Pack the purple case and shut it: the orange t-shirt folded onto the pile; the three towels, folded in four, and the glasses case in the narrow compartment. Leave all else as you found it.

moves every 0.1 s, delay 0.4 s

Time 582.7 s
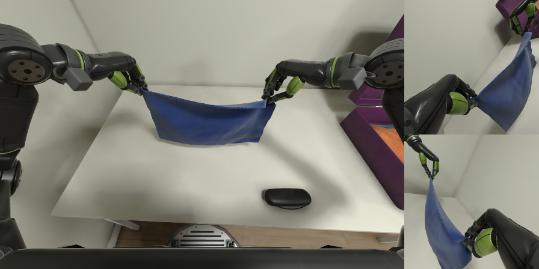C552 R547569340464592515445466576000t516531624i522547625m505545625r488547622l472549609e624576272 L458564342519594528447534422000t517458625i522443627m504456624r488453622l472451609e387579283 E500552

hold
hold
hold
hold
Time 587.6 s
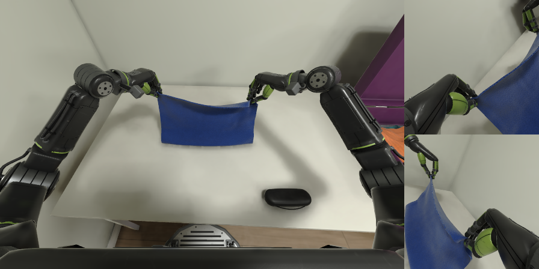C552 R547594369464592515446466577000t516531624i522547625m505545625r488547622l472549609e611587283 L458589371517593533459537417000t516457625i522443627m504456624r488453622l472451609e397591285 E500552

hold
hold
hold
hold
hold
hold
hold
hold
hold
hold
hold
hold
hold
hold
hold
hold
hold
hold
hold
hold
hold
hold
hold
hold
hold
hold
hold
hold
hold
hold
hold
hold
hold
hold
hold
hold
hold
Lt504462478
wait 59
R500497502 L500497502
R500495505 L500496505500499500500
R499494509 L500494509
R499494511 L500494512
R500495513 L500495514501499500500
R500495514 L500496514
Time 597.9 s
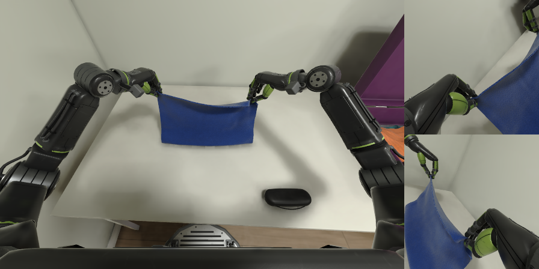C552 R547594370464592515446466577000t516531624i522547625m505545625r488547622l472549609e611587283 L458588372517593533459537417000t516457625i522443627m504456624r488453622l472451609e397591286 E500552

R500496515 L500497514
R500497515 L500497515
R500498514 L500498514
R500498512 L500498512
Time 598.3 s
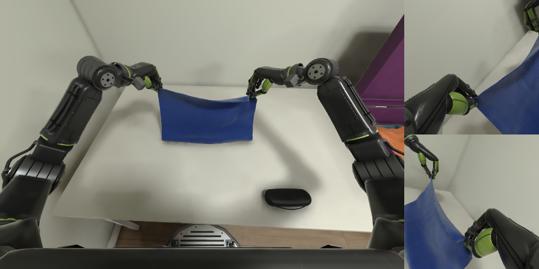C552 R547592375464592515446466577000t516531624i522547625m505545625r488547622l472549609e608586287 L458587378516593534460538416000t516457625i522443627m504456624r488453622l472451609e400590289 E500552

R500498509 L500499509
R500499506 L500499506
L500498503
R500498500
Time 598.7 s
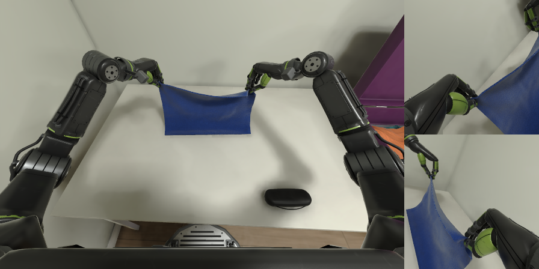C552 R547591382464592515446466577000t517531624i522547625m505545625r488547622l472549609e604584292 L458586384516593534460538416000t516457625i522443627m504456624r488453622l472451609e403588293 E500552

L500499499
hold
hold
hold
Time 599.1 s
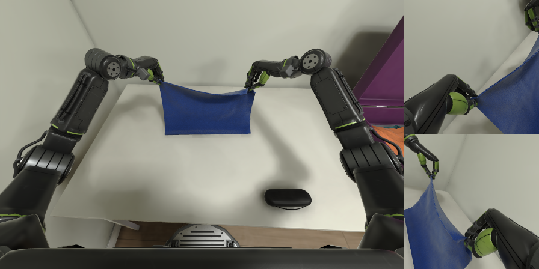C552 R547592384464592515446466577000t516531624i522547625m505545625r488547622l472549609e602583294 L458586387516593534460538416000t516457625i522443627m504456624r488453622l472451609e405588295 E500552

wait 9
R500499499500499500500
R500501500 L500501500
R499504502 L500505501
R499509504 L500510503
R500514506 L500513506
R500517507 L500516508
